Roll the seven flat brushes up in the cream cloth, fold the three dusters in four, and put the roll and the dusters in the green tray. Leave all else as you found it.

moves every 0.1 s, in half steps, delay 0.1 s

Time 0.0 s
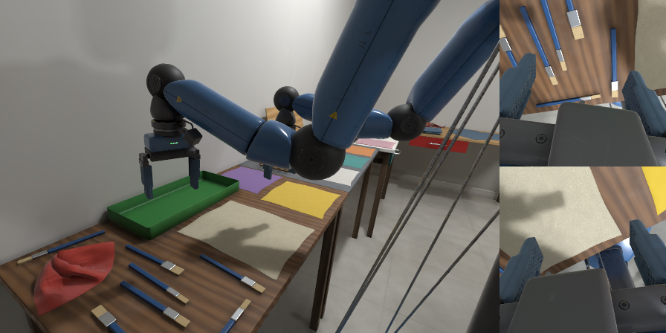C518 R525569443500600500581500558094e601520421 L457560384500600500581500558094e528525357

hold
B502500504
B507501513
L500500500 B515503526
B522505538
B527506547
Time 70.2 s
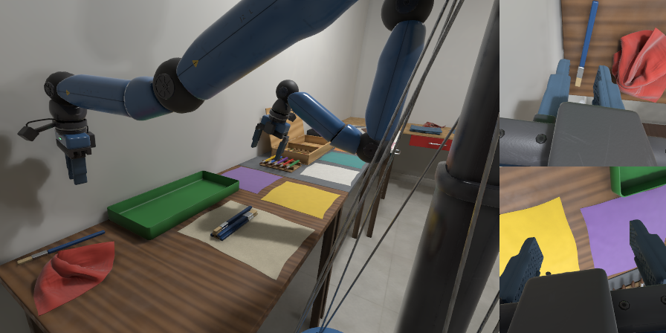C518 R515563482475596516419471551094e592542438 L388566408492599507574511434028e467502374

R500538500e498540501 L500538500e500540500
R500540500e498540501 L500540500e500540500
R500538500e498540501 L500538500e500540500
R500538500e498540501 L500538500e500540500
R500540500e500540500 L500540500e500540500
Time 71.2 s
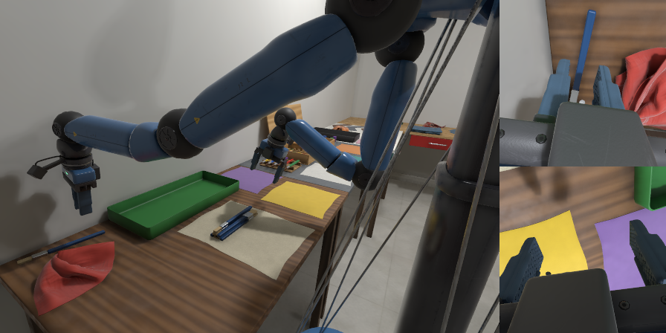C518 R515586482475596516419471551094e592567438 L388589408491599507574511434028e467527374

R500538500e498540501 L500538500e500540500
R500536500e498540501 L500536500e500540500
R500530500e495540504 L501530502e500540500
R500520500e495534504 L503520500e500534500
R500510500e497518502 L502510499e500518500
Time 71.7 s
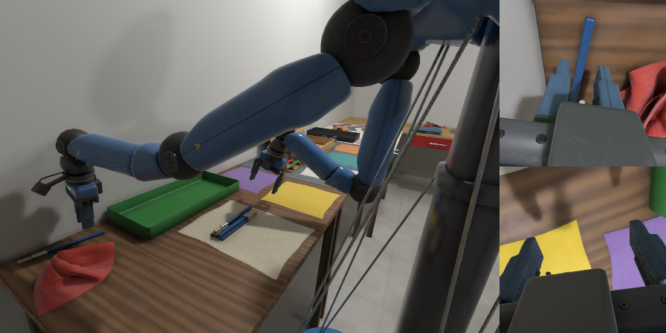C518 R515595482475596516419470551094e591576438 L388598408492599507574511434028e467536374

hold
hold
L500500500
hold
hold
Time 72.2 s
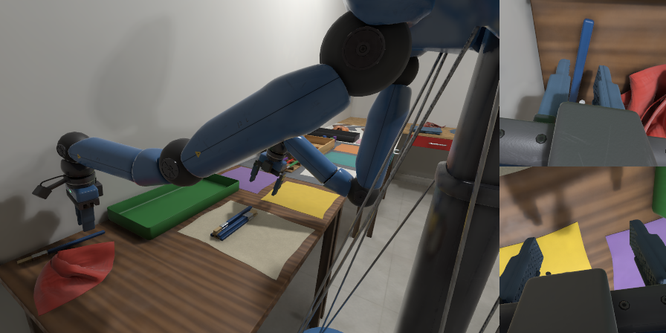C518 R515596482475596516419470551094e591578438 L388600408491599507574511434028e467538374

L500504500
L500510500
L498518501
L497524502
L497526502
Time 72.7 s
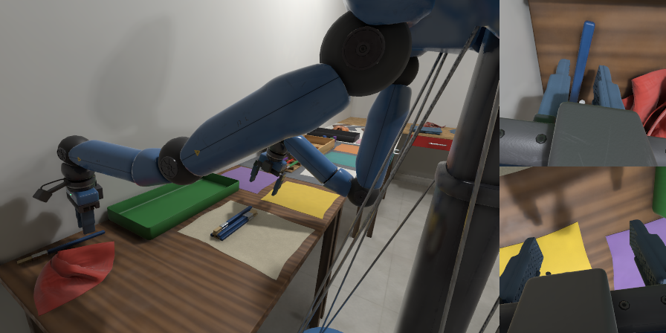C518 R515596482475596516419470551094e591578438 L387603408491599507574511434028e466537374

L500524503
L500518503
L498514501
L499512498
L502510499
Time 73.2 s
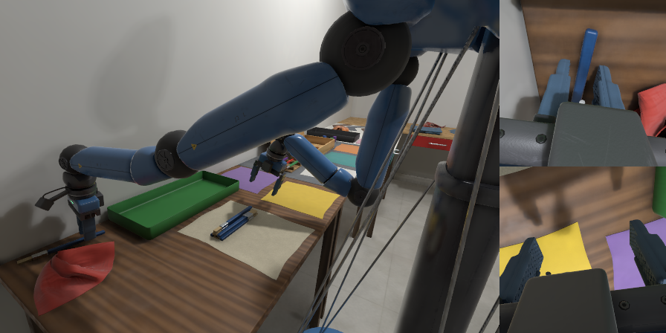C518 R515596482475596516419470551094e591578438 L387608409492599507574511434028e465534375

L500508500
hold
L500502500
L500500500500500500472
hold
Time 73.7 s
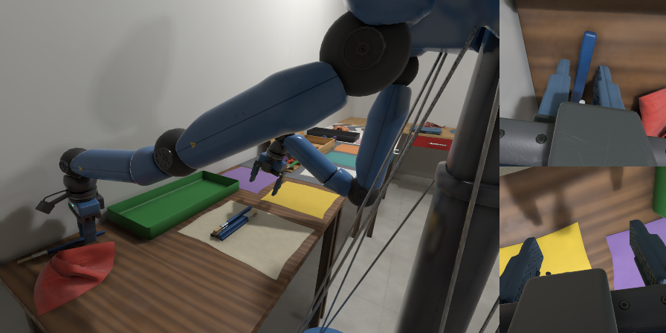C518 R515596482475596516419470551094e591578438 L387610409492599507574511434028e464533375

hold
hold
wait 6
R502498499 L500498500
R502492499e500492500 L500492500e499490498
R500480500e500480500 L500480500e499478498
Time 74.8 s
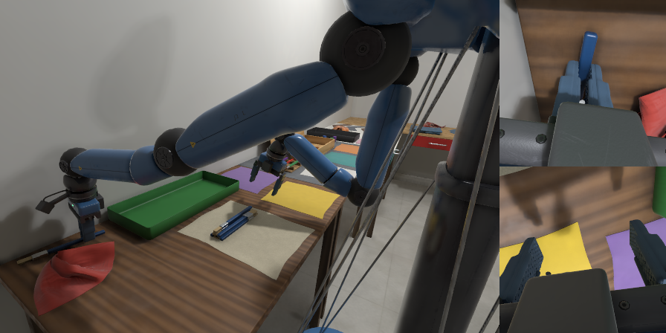C518 R515596482475596516419470551094e591578438 L387610409492599507574511434011e464533375

R500468500e500466500 L500466500e500466500
R500458500e498460501 L502456499e502462499
R503448500e495458504 L502448499e503464498
R502450499e495460504 L502450499e502464499
R500458500e498460501 L500458500e500462500
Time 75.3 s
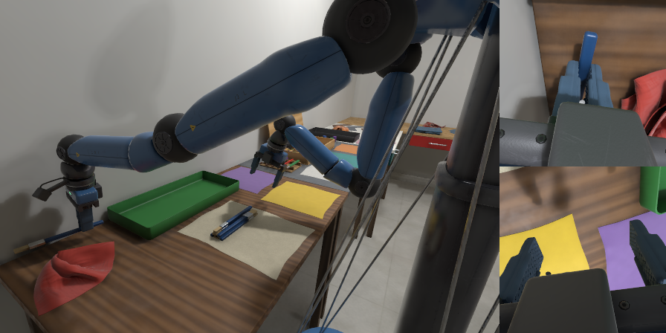C518 R515586482475596516419471551094e591569438 L387600409492599507574511434011e464525375

R500460500e498460501 L500460500e500460500
R500460500e498460501 L500460500e500460500
R500458500e498460501 L500458500e500460500
R500462500e500460500 L502462499e500460500
R500462500e500458500 L502462499e500458500
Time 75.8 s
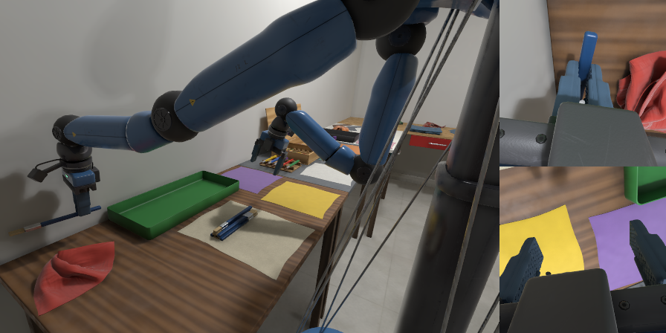C518 R515574482475596516419470551094e590556439 L387587409492599507574511434011e464512375

R502460499e500458500 L500458500e500458500
R502460499e500460500 L500458500e500458500
R500460500e500460500 L500460500e500460500
R500460500e498460501 L500460500e500460500
R500460500e498460501 L500458500e500460500
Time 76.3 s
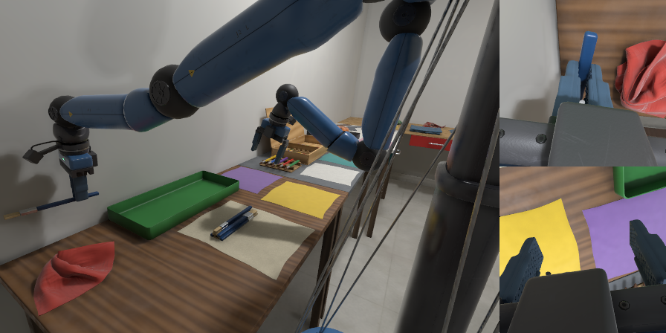C518 R515563482475596516419470551094e590545439 L387576409492599507574511434011e464501375

R500462500e500460500 L502462499e500458500
R500470500e505460496 L503470500e496452501
R502482499e505472496 L500482500e496464501
hold
L500500500
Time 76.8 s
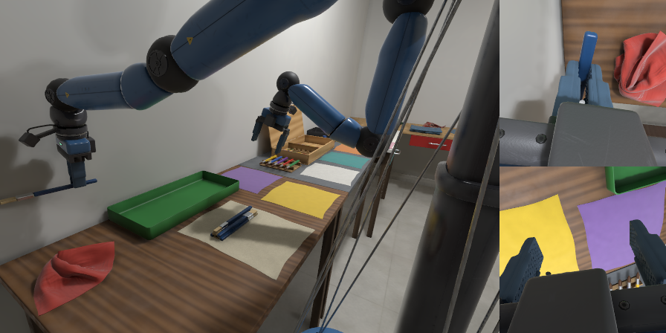C518 R515555482475596516419470551094e591536438 L387568409492599507574511434011e464492375

hold
hold
hold
L510498503
L519500506
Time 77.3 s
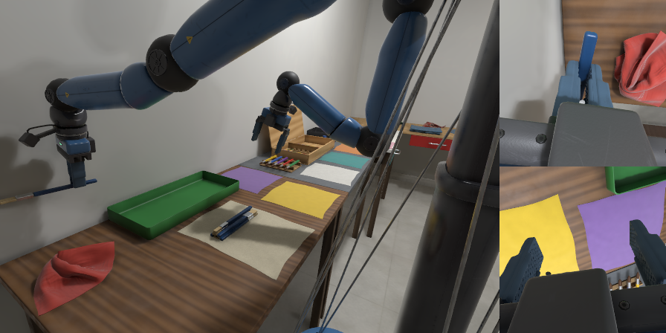C518 R515555482475596516419470551094e591537438 L387569409492599507574511434011e465493375

R501500502 L534504509499498498500
L549504516498496497500
L563506521
L574506522499498498500
L584508525499496498500
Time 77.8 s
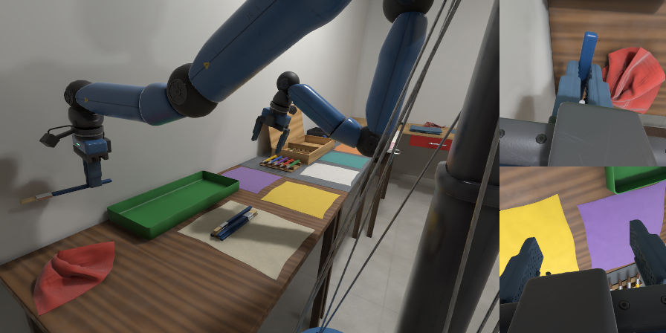C518 R515555482475596516419470551094e591537438 L397570412493600506576509435011e474505375

L589510529498496497500
L593510531499496496500
L596510531
L596512531499496498500
L593512531498496497500
